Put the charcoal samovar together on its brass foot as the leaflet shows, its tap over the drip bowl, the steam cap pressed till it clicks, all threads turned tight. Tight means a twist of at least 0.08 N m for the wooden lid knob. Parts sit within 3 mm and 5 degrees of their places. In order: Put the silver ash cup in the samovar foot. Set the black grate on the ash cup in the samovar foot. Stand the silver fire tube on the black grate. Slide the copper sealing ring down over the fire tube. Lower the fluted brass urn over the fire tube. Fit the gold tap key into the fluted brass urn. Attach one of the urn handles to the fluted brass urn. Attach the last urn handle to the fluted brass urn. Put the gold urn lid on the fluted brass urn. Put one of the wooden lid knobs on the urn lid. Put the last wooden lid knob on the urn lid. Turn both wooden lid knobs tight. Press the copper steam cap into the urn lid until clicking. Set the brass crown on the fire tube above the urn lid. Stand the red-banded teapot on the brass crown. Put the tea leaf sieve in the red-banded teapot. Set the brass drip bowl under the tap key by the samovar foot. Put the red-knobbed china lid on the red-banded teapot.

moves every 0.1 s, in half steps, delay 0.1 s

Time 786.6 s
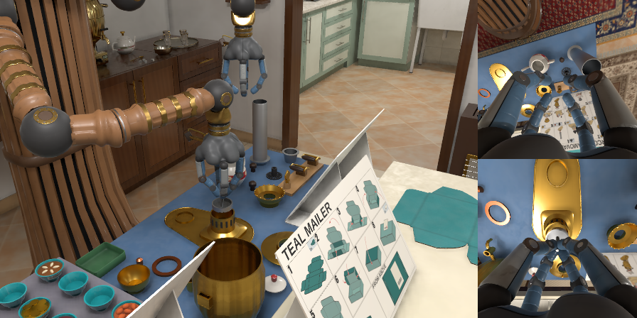C527 R485664526500600500598500519004t500488679i512500679m500512679r488500680e395595473 L504621623500600500507500600040t500530679i530500678m500470678r470500678e492523723

R496530499e503506505
R498530499e503504503
R498530499
R497530501
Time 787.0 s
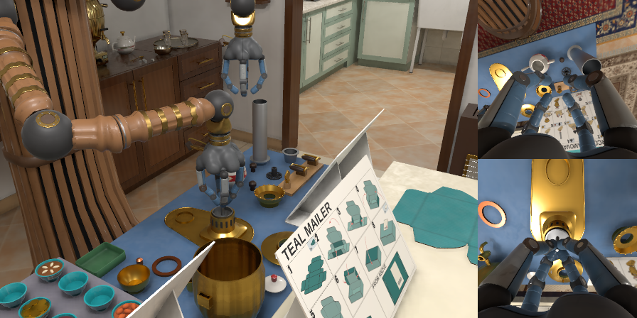C527 R485671526500600499598500519004t500488679i512500679m500512679r488500680e395597474 L504621623500600500507500600040t500530679i530500678m500470678r470500678e492523723

R497528501
R496524499
R496514499t500510494i484499491r518498489
hold
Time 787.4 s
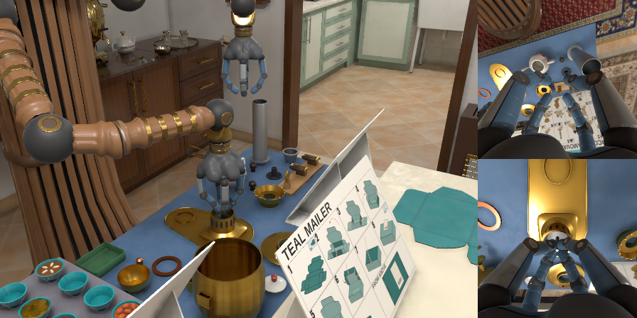C527 R485678526500600499598500519004t500488679i512500679m500512679r488500680e394600476 L504621623500600500507500600040t500530679i530500678m500470678r470500678e492523723

hold
R498502499t500508495i488500493m499489493r513499492
Rt500503499i496500498m500496498r505500498
Rt500499500i501500500m500501500r499500500
Rt500499500i501500500m500501500r499500500
Rt500498500i502500500m500502500r498500500
Rt500498499i502500499m500502499r498500499
Rt500494499i506500499m500506499r493500499
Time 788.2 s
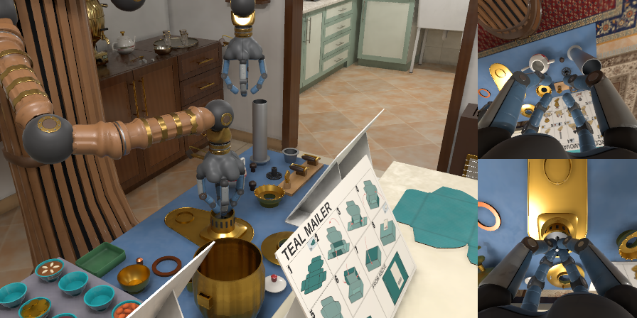C527 R485678526500600499598500519008t500485679i514499680m500513679r486500680e394600476 L504621623500600500507500600040t500530679i530500678m500470678r470500678e492523723

Rt500494500i507500499m500507500r492500499
Rt500496500r494500500
Ri503501500
R498496499 L499504497
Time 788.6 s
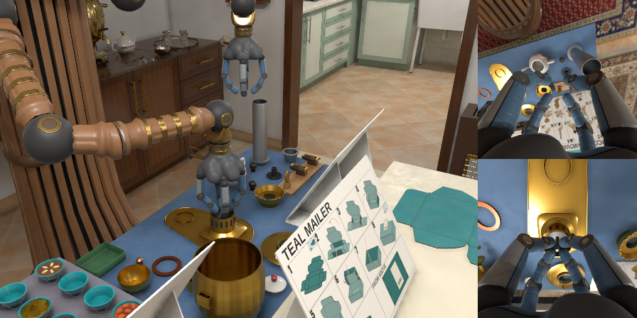C527 R485678526500600499598500519020t500479679i520499678m500519679r480500679e394600476 L504621623500600500507500600040t500530679i530500678m500470678r470500678e492523723

R496478499 L510518489500498500500
R494460498t500497500i503500500m500503500r497500500 L523538476500494500500
R491458489t500491500i508500500m500509500r492500500e501476485 L531558462500492500500
R485466480t500486500i514500500m500514500r486500500 L540572454501490498500
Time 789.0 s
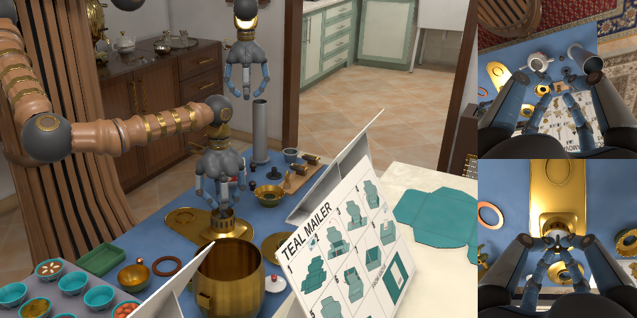C527 R485673526500600499598500519022t500479679i521500679m500521679r479500679e394599475 L506625621500600500505500600040t500530679i530500678m500470678r470500678e495527720

R469482465t500483500i517500500m500518500r483500500 L540578454501488498500e541552444
R455498452t500482500i519500500m500519500r481500500 L539582458499488497500e534556446
R442516439t500482500i519500500m500519500r481500500e472500482 L537584464499486497500e528558454
R433530434t500482500i519500500m500519500r480500500e475496486 L535588471499484497500e522562459
